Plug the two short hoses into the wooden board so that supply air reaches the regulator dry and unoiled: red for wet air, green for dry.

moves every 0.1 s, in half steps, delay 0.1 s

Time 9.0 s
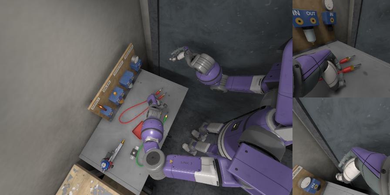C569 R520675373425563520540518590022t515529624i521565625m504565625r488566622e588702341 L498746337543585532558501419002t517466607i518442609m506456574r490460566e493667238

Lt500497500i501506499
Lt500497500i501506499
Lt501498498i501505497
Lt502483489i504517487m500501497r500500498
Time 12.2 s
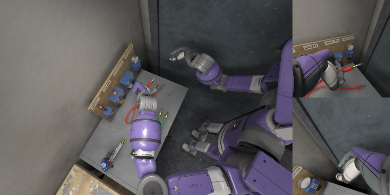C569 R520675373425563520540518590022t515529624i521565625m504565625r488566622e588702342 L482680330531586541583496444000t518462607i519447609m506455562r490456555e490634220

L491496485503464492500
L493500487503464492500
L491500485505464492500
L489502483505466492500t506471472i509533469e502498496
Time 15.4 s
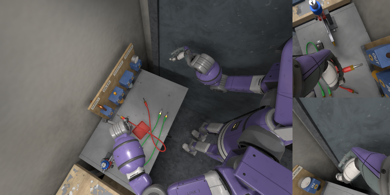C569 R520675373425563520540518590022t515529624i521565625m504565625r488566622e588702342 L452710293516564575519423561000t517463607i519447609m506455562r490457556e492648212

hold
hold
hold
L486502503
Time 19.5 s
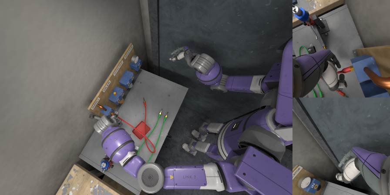C569 R520675373425563520540518590022t515529624i521565625m504565625r488566622e588702341 L437711299517564575517423562011t517472606i517434607m506457574r490460566e489650229

R499472512500494500500e478490496 L501480486
R496440526500488500500e456474492 L500458474
R493410538500482500500e435450490 L504448474504504500500
R492392547500480500500e418428491 L510452481512510503500
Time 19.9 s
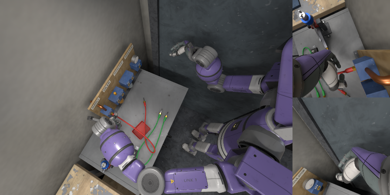C569 R519663378424563514532518593022t515529624i521565625m504565625r488566622e579696340 L438703295517563575518423561011t517472606i517434607m506457574r490460566e490646224

R494386552500478500500e414410495 L519464492523522508500
R494392548502480500500e428404500 L526472500533532513500
R495408540502484500500e447412506 L536474505541536515500
R496436528502490500500e469436507 L546478508541538515500
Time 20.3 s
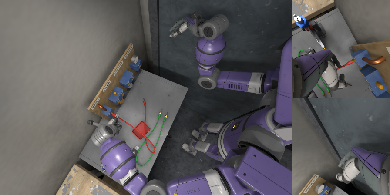C569 R517640387423564502517518597022t515529624i521565625m504565625r488566622e564676341 L444695295529547583536414536011t517472606i517434607m506457574r490460566e493647211

R499470514502496500500e488470505 L554484507531540519500
L558486507522542524500
R500500502500500500500 L564490505510544529500
L568492502499544534500
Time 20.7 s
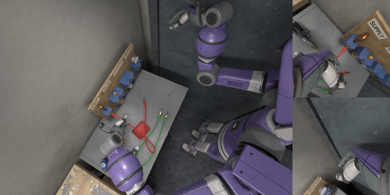C569 R517636389423564500515517597022t515529624i521565625m504565625r488566622e562672341 L457692296548541578558419507011t517472606i517434607m506457574r490460566e496649201

R500500500 L572498500497544536500
L576506498495546536500
L575522496495544536500
L577538494497542540500
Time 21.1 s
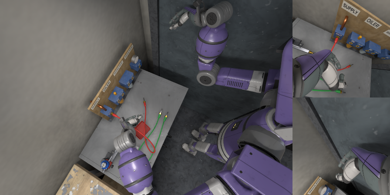C569 R517636389423564500515517597022t515529624i521565625m504565625r488566622e562672341 L474695295557558558577438486011t517472606i517434607m506457574r490460566e499648195

L573562490500530544500
L575580486506522547500
L568586484508516543500
L555584485509512537500
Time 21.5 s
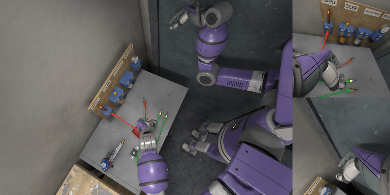C569 R517636389423564500515517597022t515529624i521565625m504565625r488566622e562672341 L489711292544574550589467469011t517472606i517434607m506457574r490460566e505650188

L549584486507512535500
L547586486507512535500
L541578489507512533500
L533560491506508527500
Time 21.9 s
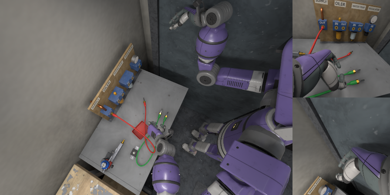C569 R517636389423564500515517597022t515529624i521565625m504565625r488566622e562672341 L499730289530581551591492460011t517472606i517434607m506457574r490460566e507657186

L521540494502506518500
L508518497
hold
hold
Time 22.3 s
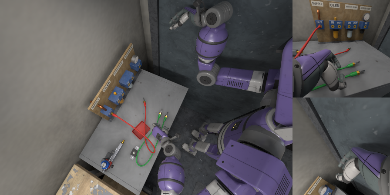C569 R517636389423564500515517597022t515529624i521565625m504565625r488566622e562672341 L502735288525582551591499457011t517472606i517434607m506457574r490460566e508660187

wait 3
L498498502502500500500
hold
hold
L507512515496498502500
L514524529494496503500
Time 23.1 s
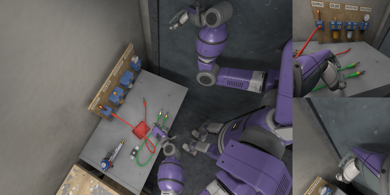C569 R517636389423564500515517597022t515529624i521565625m504565625r488566622e562672341 L502735288524582552591500458011t517472606i517434607m506457574r490460566e507662188

L517530536494496503500
L515530531494496503500
L508528521
L505528510t500499500i500502501
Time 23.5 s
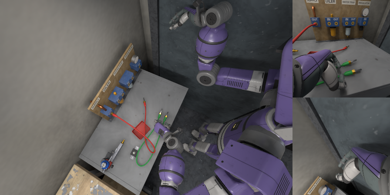C569 R517636389423564500515517597022t515529624i521565625m504565625r488566622e562672341 L505741295521585549592500460011t517472606i517434607m506457574r490460566e505670195

L502526502t500496500i500504501
L500524500i500505500
L500514500t500497500i501506500
Lt500498500i501506500
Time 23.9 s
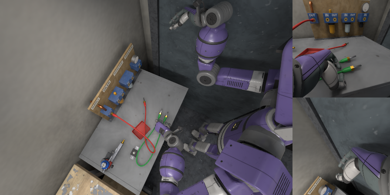C569 R517636389423564500515517597022t515529624i521565625m504565625r488566622e562672341 L505746296520585549592501460006t517468607i518437608m506457574r490460566e506673196

Lt500498500
Lt500498500i501506500
Lt500498500i501505500
Lt500497500i501505499
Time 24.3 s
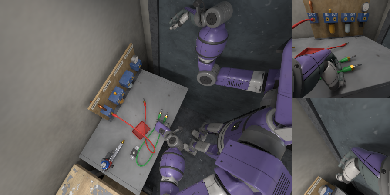C569 R517636389423564500515517597022t515529624i521565625m504565625r488566622e562672341 L505747296521585549592500460000t518466606i519444608m506457574r490460566e506673196

Lt499497500i500505499
Lt499496500i500505499
L500502500t500495497i501506496m500500499
L500490498t502481488i504518486m500500497r500499498
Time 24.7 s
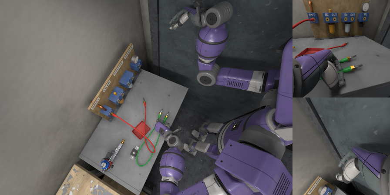C569 R517636389423564500515517597022t515529624i521565625m504565625r488566622e562672341 L505746296521585549592501460000t518464607i519446609m506457574r490460566e506673196

L500474498500500498500t504471477i507527474r500500497
L496458500500496496500t504473480i506526477m500500497r500500497
L492452497501494492500t503477484i505523482m500500497r500500497
L484442495501490488500t502481488i504520486m500500497r500500497
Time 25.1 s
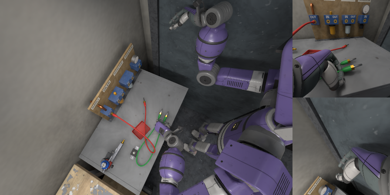C569 R517636389423564500515517597022t515529624i521565625m504565625r488566622e562672341 L505740296522584549593498462000t518463606i519446608m506457571r490460563e505668194

L483436493501488484500t502484490i504517488m500500497r500500497
L485444493501488486500t502481488i504519486m500500497r500499497
L488458495501492490500t503478485i505522482m500500497r500499497
L494478498501496494500m500500497r500499497
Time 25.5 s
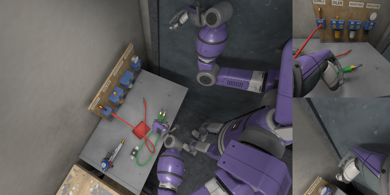C569 R517636389423564500515517597022t515529624i521565625m504565625r488566622e562672341 L502728294526582552595489470000t518463606i519446609m507457567r490459559e505661191

Lt502482489i504519487m500500497
Lt502483489i504518487r500499498
L500500500m500499498
L500498500r500499499
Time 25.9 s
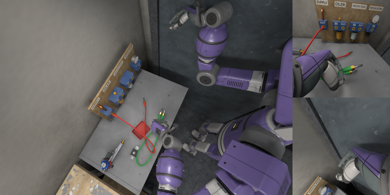C569 R517636389423564500515517597022t515529624i521565625m504565625r488566622e562672341 L501726294527581552595487471000t518463607i519447609m507457564r490458556e505661191

L494492501500494496500m500499499
L488486501501486490500
L486478503502478482500
L482472502502474478500
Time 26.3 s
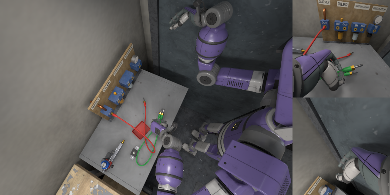C569 R517636389423564500515517597022t515529624i521565625m504565625r488566622e562672341 L500724294527579554596482478000t518463607i519447609m507455562r490457555e504660191

L480470504502472478500
L480470502502472478500
L480470502502472478500
L478470504502472478500
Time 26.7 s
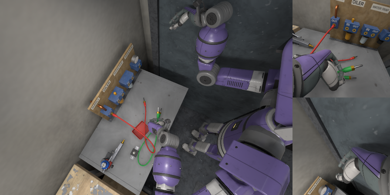C569 R517636389423564500515517597022t515529624i521565625m504565625r488566622e562672341 L495717295528574562594466498000t518463607i519447609m507455562r490457555e503658192

L479470506502472476500
L479472506502470478500
L477474508502470478500
L477476510502472476500
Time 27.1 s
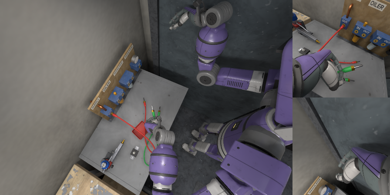C569 R517636389423564500515517597022t515529624i521565625m504565625r488566622e562672341 L491710297526568569585450517000t518463607i519447609m507455562r490457555e502657194

L477478510502472478500
L475480512502472478500
L475482516508472481500
L470482520513472483500
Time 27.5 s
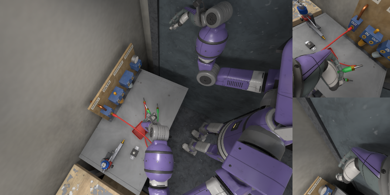C569 R517636389423564500515517597022t515529624i521565625m504565625r488566622e562672341 L486706299522563574572438531000t518463607i519447609m507455562r490457555e500657197

L470486522515472483500e493498511
L468488523515472483500
L468490525515472485500
L469492530517472485500
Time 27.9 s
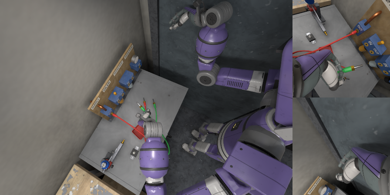C569 R517636389423564500515517597022t515529624i521565625m504565625r488566622e562672341 L478702305511551585553424538000t518463607i519447609m507455562r490457555e498658201

L469496532517472483500
L471498532517472483500
L477500534517472485500
L485500539515474485500e503558534
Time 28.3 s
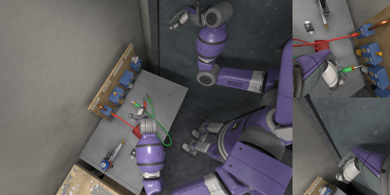C569 R517636389423564500515517597022t515529624i521565625m504565625r488566622e562672341 L471700312498538592534414537000t518463607i519447609m507455562r490457555e496661206

L491500539515476487500e522606546
L493506534513474487500t502481488i504519486e540628554
L493508536509484487500t503478485i505522483e537600563
L500512548501500486500t504475482i506524479e514554569
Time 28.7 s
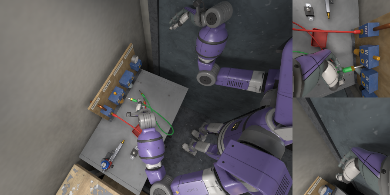C569 R517636389423564500515517597022t515529624i521565625m504565625r488566622e562672341 L468701321485530594519407532000t518463607i519447609m507455562r490457555e503684218

L509512561497512490500t504472479i507526476
L519516564497514490500t505470475i508528472
L525514560497514490500t505468472i508530469
L532518555495512492500
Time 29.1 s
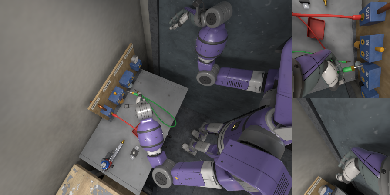C569 R517636389423564500515517597022t515529624i521565625m504565625r488566622e562672341 L471704334495532595512406532000t518462606i519446609m507455562r490457555e502687232

L534518555495512492500
L534520555497512490500
L532518553497512492500
L527516542497510494500i509533469
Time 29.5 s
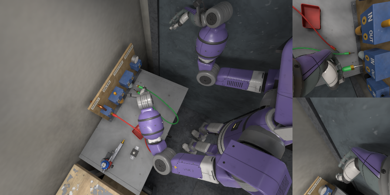C569 R517636389423564500515517597022t515529624i521565625m504565625r488566622e562672341 L479709346506535593509407535000t518459606i519444608m507455562r490457555e504688244

L518508528498506496500
L507504511t506472473
hold
hold
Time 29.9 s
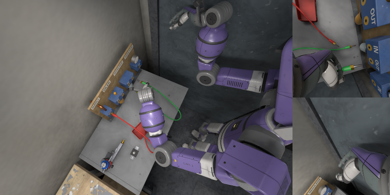C569 R517636389423564500515517597022t515529624i521565625m504565625r488566622e562672341 L482710351511536593508407535000t518459606i518443608m507455562r490457555e504688248

hold
hold
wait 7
L490498501
L482498504
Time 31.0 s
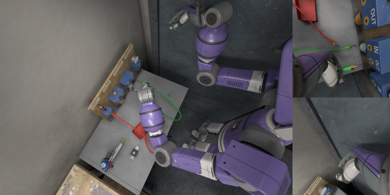C569 R517636389423564500515517597022t515529624i521565625m504565625r488566622e562672341 L482710351511536593508407535000t518459606i518443608m507455562r490457555e504688248

L480496504500502498500
L480496502
L486498501
hold
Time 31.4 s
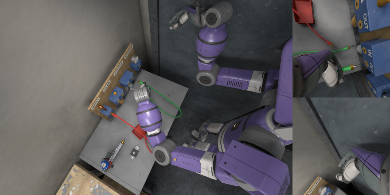C569 R517636389423564500515517597022t515529624i521565625m504565625r488566622e562672341 L478710351512536593508407535000t518459606i518443608m507455562r490457555e503686250

hold
hold
hold
hold
hold
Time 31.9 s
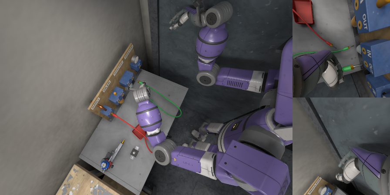C569 R517636389423564500515517597022t515529624i521565625m504565625r488566622e562672341 L478710351512536593508407535000t518459606i518443608m507455562r490457555e503686250

hold
hold
hold
hold
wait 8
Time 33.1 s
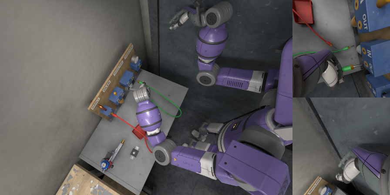C569 R517636389423564500515517597022t515529624i521565625m504565625r488566622e562672341 L478710351512536593508407535000t518459606i518443608m507455562r490457555e503686250

hold
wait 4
L495502508
L491504515500498500500
L487502515i509533470
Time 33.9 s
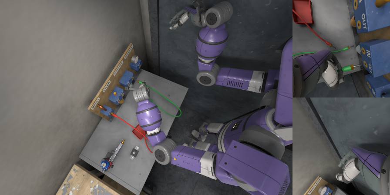C569 R517636389423564500515517597022t515529624i521565625m504565625r488566622e562672341 L477710353511536593507407535000t518459606i518443608m507455562r490457555e504686251

L485498513498498500500
L483498511
L481500510500498498500
L481498510500498498500
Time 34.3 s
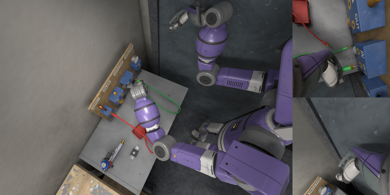C569 R517636389423564500515517597022t515529624i521565625m504565625r488566622e562672341 L473710355511536593506407536000t518459606i518443608m507455562r490457555e503683255

L481498510
L477500512500498500500
L477500514
L471500514500496500500
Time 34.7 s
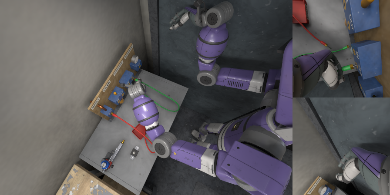C569 R518636389423563500515517597022t515529624i521565625m504565625r488566622e562672341 L471710357510537592505407536000t518458605i518443607m507455562r490457555e503682258

L466500517t506473475
L469502515500498500500
hold
Li509534472
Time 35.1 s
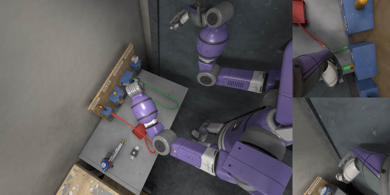C569 R518636389423563500515517597022t515529624i521565625m504565625r488566622e562672341 L469709358510537592504407537000t518458604i518442607m507455562r490457555e503680261

hold
hold
L490502505e496492498
L494502501
L498504500
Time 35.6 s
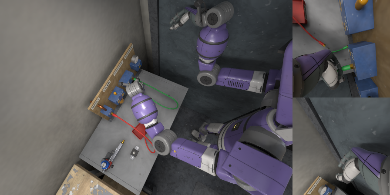C569 R518636389423563500515517597022t515529624i521565625m504565625r488566622e562672341 L469709358509537592505407537000t518458604i518442607m507455562r490457555e503679260

L500504498
L502502498
hold
hold
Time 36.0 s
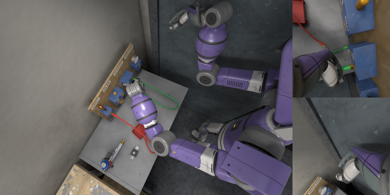C569 R517636389423564500515517597022t515529624i521565625m504565625r488566622e562672341 L469709358509537593505407537000t518458605i518442607m507455562r490457555e503680259

L498502498t506473476i509533473
Lt504480486i506527482m500500503r500501503
Lt502496497i502509495m500501506r500501505
Lt500511502i499494500m500503509r500504507
Lt500513502i499490499m500501508r500502507
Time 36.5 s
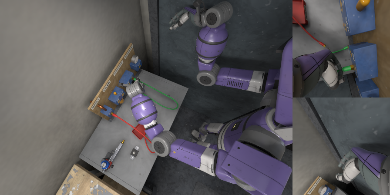C569 R517636389423564500515517597022t515529624i521565625m504565625r488566622e562672341 L469710358509537592505407537000t518461605i519442608m507457569r490459560e503680259

Lt500514503i498490500m500499506r500501506
Lt500506500i499495500
Lt500501499i500499500
L498500500i500501500
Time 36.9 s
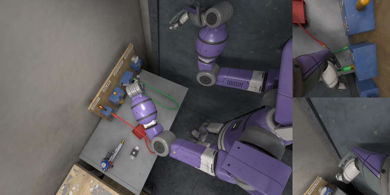C569 R517636389423564500515517597022t515529624i521565625m504565625r488566622e562672341 L469710358509537592505407537013t518473607i517433607m507456574r490460566e503680259

L497490490500502502500t500499499
L498472474499504506500
L501458460499508510500
L508450456499512512500
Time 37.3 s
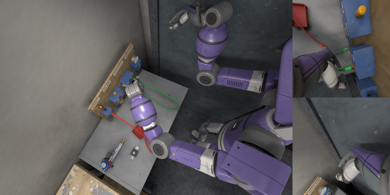C569 R517636389423564500515517597022t515529624i521565625m504565625r488566622e562672341 L468704353511538592510408537012t518472606i517434608m507456574r490460566e501679254

L521448462499516516500
L539444465498522522500
L547450470498522522500
L540462479498518518500
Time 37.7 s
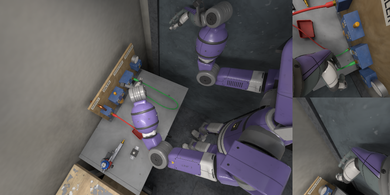C569 R517636389423564500515517597022t515529624i521565625m504565625r488566622e562672341 L476693345517541590529411535012t518472606i517434608m507456574r490460566e498678245

L527476488499512512500
hold
L502498500
hold
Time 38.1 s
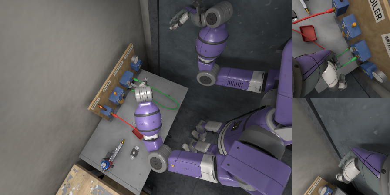C569 R517636389423564500515517597022t515529624i521565625m504565625r488566622e562672341 L479690343520542588535413534012t518472606i517434608m507456574r490460566e497677244

hold
B500502502
B500507508
B500515516
B500523523
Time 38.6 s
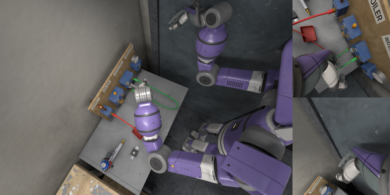C569 R514636387423563499513518598022t515529624i521565625m504565625r488566622e558672338 L477690340518542589535413534012t518472606i517434608m507456574r490460566e496677239

B501528528
B501530531
B500531532
B500529530
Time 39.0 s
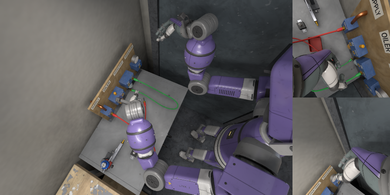C569 R496636369423564492505517598022t515529624i521565625m504565625r488566622e544672324 L463690319511542590531413537012t518472606i517434608m507456574r490460566e492677220

B500526527
B501520521
B501513513
hold
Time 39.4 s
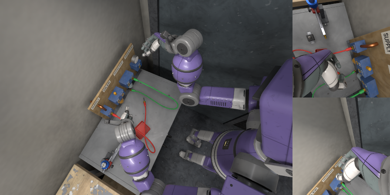C569 R482636352424564487497517598022t515529624i521565625m504565625r488566622e535672313 L454690300504542591528412539012t518472606i517434608m507456574r490460566e489677205

hold
hold
hold
hold
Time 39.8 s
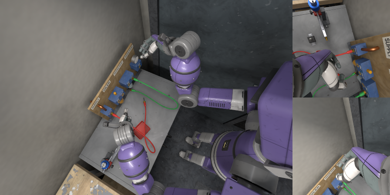C569 R483636353424564486497518598022t515529624i521565625m504565625r488566622e535672313 L454690300504542591528413539012t518472606i517434608m507456574r490460566e489677206

hold
hold
hold
Rt500498501i500502501m500499500
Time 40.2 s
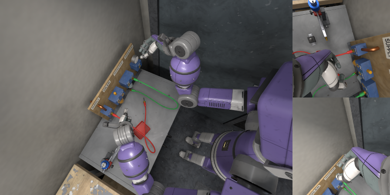C569 R482636352424564486497517598022t515529624i521565625m504565625r488566622e535672313 L454690300504542591528413539012t518472606i517434608m507456574r490460566e489677206

Rt499490502i499512502m500492494r500495497
Rt500476502i497526502m501481477r501481485
Rt500467499i495533498m502480461r502473463
Rt500470497i495526496m502489464r502481455
